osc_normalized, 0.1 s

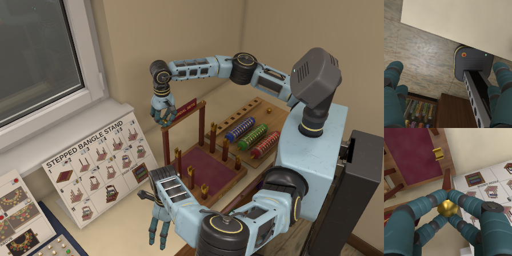R 578 -64 322, 0 0 -100, 57 82 0, 0, tips 19 -8 130, 19 7 130, -19 7 130, -19 -8 130. L 368 301 256, 0 0 -100, 0 -100 0, 112, tips 19 66 131, 19 -66 131, -19 -66 131, -19 66 131. Base. Camera 50 791 1174, 32 -67 -66, -90 -43 0

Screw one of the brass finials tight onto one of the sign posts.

[0.000, 0.000, 0.000, 0.000, 0.000, 0.000, 0.72, -0.003, -0.009, 0.000, 0.000, 0.009, -0.001, 0.000, 0.009, 0.001, 0.000, -0.009, 0.001, 0.000, 0.000, 0.000, 0.000, 0.000, 0.000, -1.00, 0.000, 0.000, 0.000, 0.000, 0.000, 0.000, 0.000, 0.000, 0.000, 0.000, 0.000, 0.000, 0.000, 0.000, 0.000]
